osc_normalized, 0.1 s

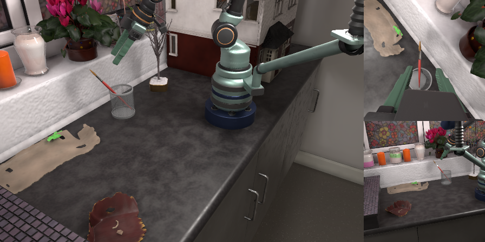R 367 -82 221, 57 -13 -81, 3 -98 18, 46. Camera 380 912 584, -19 -83 -53, -98 22 0

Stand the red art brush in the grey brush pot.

done
